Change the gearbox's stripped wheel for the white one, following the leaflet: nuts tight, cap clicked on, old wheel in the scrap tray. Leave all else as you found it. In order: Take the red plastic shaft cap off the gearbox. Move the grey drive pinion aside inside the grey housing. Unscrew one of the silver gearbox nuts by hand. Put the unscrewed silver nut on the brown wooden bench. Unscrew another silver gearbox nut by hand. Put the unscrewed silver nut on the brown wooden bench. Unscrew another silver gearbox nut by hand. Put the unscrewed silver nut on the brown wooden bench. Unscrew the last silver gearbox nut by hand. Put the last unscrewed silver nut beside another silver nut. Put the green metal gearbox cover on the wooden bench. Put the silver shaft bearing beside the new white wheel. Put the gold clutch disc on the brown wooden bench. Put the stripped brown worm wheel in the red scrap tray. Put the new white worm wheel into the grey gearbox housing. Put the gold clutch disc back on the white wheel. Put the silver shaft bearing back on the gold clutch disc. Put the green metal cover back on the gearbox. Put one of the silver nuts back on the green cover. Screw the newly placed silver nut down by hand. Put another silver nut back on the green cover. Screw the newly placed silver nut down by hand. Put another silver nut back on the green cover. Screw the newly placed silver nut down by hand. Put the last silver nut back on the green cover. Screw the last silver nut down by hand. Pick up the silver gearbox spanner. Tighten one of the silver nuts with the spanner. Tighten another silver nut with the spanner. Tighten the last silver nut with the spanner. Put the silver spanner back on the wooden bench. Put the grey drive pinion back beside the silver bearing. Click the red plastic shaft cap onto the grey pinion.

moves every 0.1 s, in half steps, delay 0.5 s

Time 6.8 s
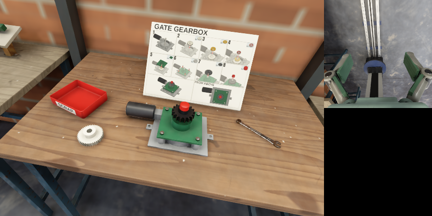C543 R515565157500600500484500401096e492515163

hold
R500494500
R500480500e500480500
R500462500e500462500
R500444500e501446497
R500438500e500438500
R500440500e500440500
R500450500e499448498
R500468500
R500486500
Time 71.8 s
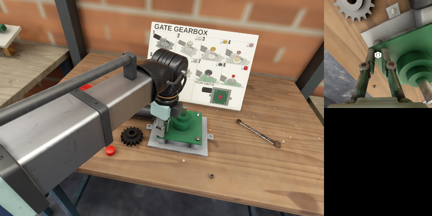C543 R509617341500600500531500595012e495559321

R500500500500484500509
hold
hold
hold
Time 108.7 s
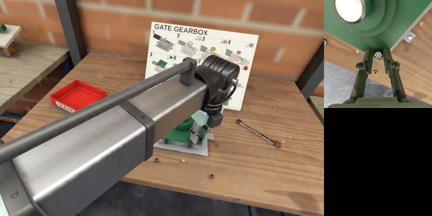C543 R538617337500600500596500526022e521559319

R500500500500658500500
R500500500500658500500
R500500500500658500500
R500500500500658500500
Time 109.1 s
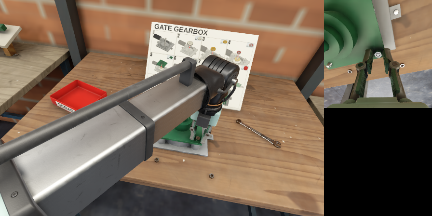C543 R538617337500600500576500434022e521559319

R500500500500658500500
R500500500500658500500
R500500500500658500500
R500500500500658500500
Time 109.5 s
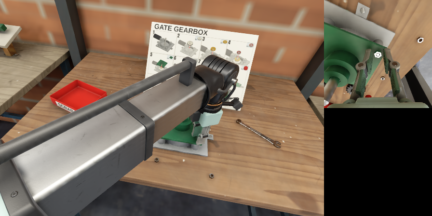C543 R538617337500600500509500400022e521559319

R500500500502658499500
R500500500502632499500
R500500500500586500500
R500500500500542500500
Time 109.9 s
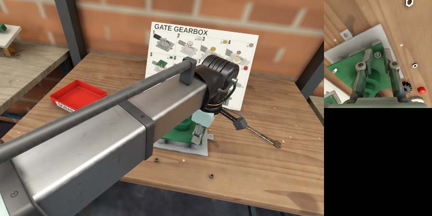C543 R538617337500600499430500429022e521559319

hold
hold
hold
R500500500500500500479
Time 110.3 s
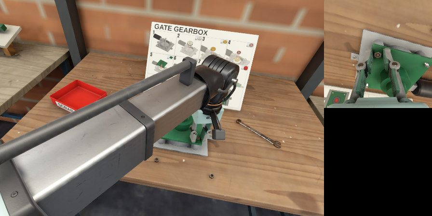C543 R538617337500600500400500496022e521559319

hold
hold
hold
hold
hold
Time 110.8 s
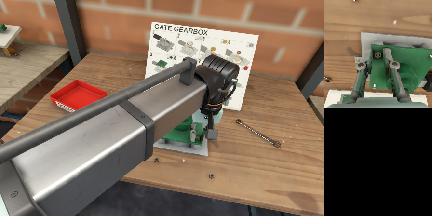C543 R538617337500600500400500502022e521559319

R500500500500492500500
R500500500500452500500
R500500500500404500500
R500498500500368500500
R500498500500350500500
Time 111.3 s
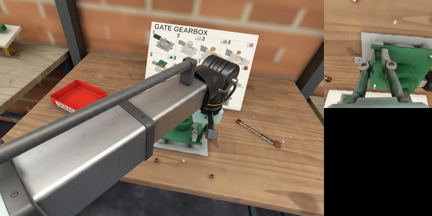C543 R538617337500600500400500502012e521559319

R500498500500346500500
R500498500500344500500
R500498500498342501500
R500498500498342501500
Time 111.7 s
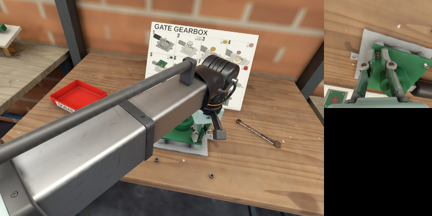C543 R538617337500600500411500454012e521559319

R500498500500342500500
R500498500500342500500
R500498500500342500500
R499498498500342500500
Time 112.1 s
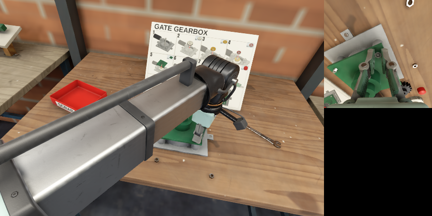C543 R538617337500600500478500403012e521559319

R499498498500342500500
R499498498500342500500
R499498498500342500500
R499498498500342500500
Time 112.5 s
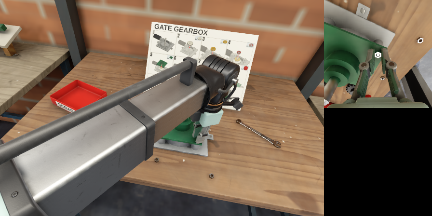C543 R538617337500600500560500420012e521559319

R500498500500342500500
R500498500500342500500
R500498500500342500500
R500498500499342498500
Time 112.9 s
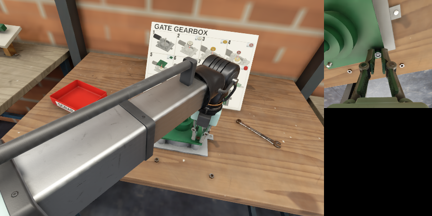C543 R538617337500600500599500484012e521559319

R500498500499340498500
R500498500500340500500
R500498500500342500500
R500498500500350500500
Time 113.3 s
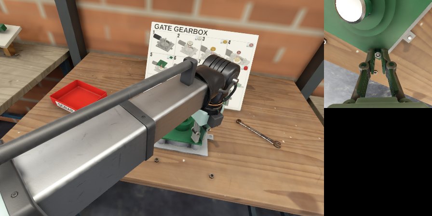C543 R538617337500600500568500573012e521559319

R500498500500390500500
R500498500500436500510
R500498500500474500509
hold
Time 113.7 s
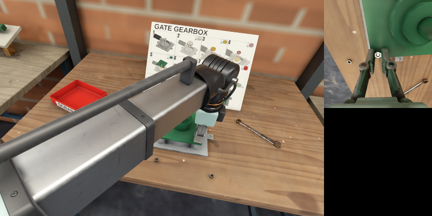C543 R538617337500600500488500599012e521559319

hold
R500500500500508500500
R500502500500550500500
R500502500500596500500
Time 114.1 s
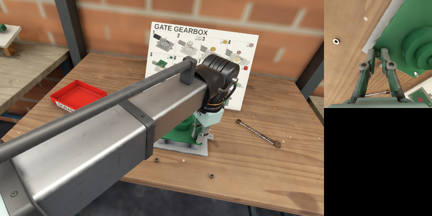C543 R538616337500600500452500588018e521559319

R500500500500632500500
R500500500500648500500
R500500500500656500500
R500500500500658500500
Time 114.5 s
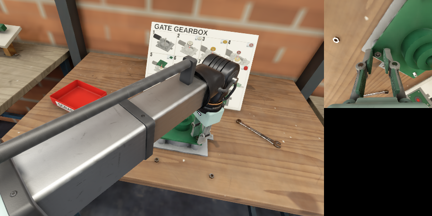C543 R538616337500600500458500591022e521559319

R500500500500658500500
R500500500500658500500
R500500500500658500500
R500500500500658500500
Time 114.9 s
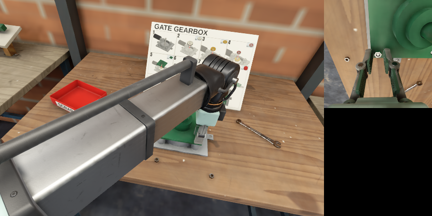C543 R538616337500600500532500595022e521559319

R500500500500658500500
R500500500500658500500
R500500500500658500500
R500500500500658500500
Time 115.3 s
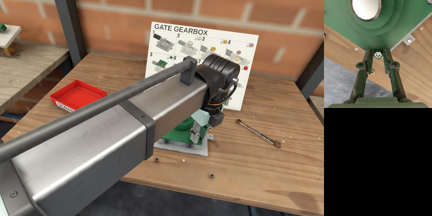C543 R538616337500600500596500526022e521559319

R500500500500658500500
R500500500500658500500
R500500500500658500500
R500500500500658500500
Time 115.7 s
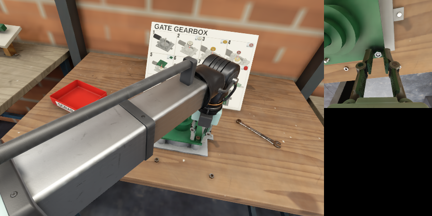C543 R538616337500600500588500452022e521559319

R500500500500658500500
R500500500500658500500
R500500500500658500500
R500500500500658500500
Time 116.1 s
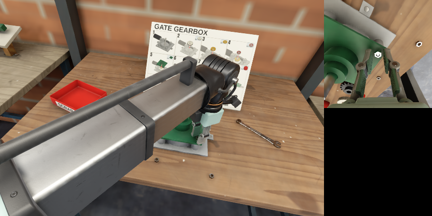C543 R538616337500600500520500402022e521559319

R500500500500658500500
R500500500500650500479
R500500500500610500500
R500500500500564500500
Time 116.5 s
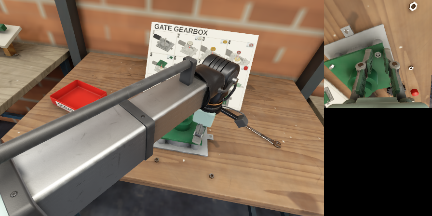C543 R538616337500600500430500429022e521559319

hold
hold
hold
R500500500500492500500
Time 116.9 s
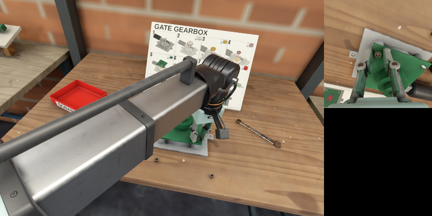C543 R538616337500600500400500496017e521559319

R500500500500450500500
R500500500500404500500
R500500500500368500500
R500500500500352500500
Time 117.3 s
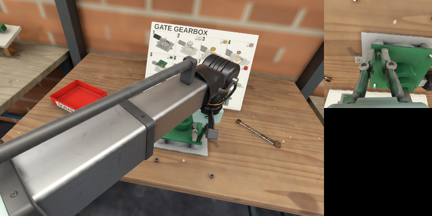C543 R538616337500600500400500503012e521559319

R500500500500344500500
R500500500500342500500
R500500500500342500500
R500500500500342500500
